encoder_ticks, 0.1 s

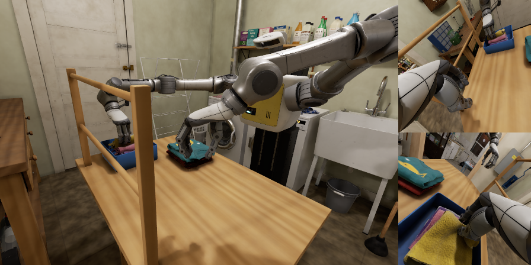R joints 73 55 -61 58 129 -80 -76, 731 -300 905, 0 15 -99, 0 99 15, 8, tips 15 32 135, 26 56 136, 8 57 138, -12 53 132. L joints 115 64 -113 97 128 -29 -14, 718 186 1033, 6 -7 -100, -63 77 -9, 34, tips 14 -26 134, 25 -76 135, 7 -76 135, -12 -76 131. Torso joints 636. Base. Camera 1026 521 1252, -63 -69 -34, -75 66 4
2877,2672,1355,2710,3517,1140,1189,8,15,32,135,26,56,136,8,57,138,-12,53,132,3352,2772,760,3153,3505,1714,1893,34,14,-26,134,25,-76,135,7,-76,135,-12,-76,131,636,0,0,2048

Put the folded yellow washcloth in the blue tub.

2887,2678,1348,2734,3507,1145,1212,0,18,56,128,22,42,131,6,46,133,-11,52,131,3352,2772,760,3153,3505,1714,1893,34,14,-26,134,24,-76,135,6,-76,135,-12,-76,131,636,0,0,2048
